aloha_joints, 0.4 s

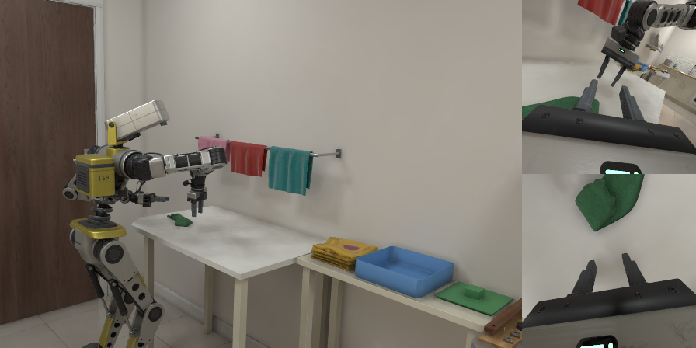R joints 102 33 -116 111 89 -59 -35, 411 -91 82, 9 13 -99, 92 36 13, 47. L joints -18 49 -33 136 -156 1 -172, 315 51 134, 61 -79 0, -79 -61 11, 41. Torso joints 397. Base. Camera -915 -1939 649, 68 72 -16, 73 -68 4
[-0.306, 0.847, -0.576, 2.377, -2.715, 0.011, -3.008, 0.37, 1.779, 0.583, -2.033, 1.943, 1.551, -1.038, -0.614, 0.43, 0.397, 0.000, 0.000, 0.000]

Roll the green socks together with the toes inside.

[-0.305, 0.848, -0.579, 2.373, -2.716, 0.006, -3.009, 0.37, 1.748, 0.330, -2.032, 1.914, 1.522, -1.066, -0.643, 0.40, 0.398, 0.000, 0.000, 0.000]
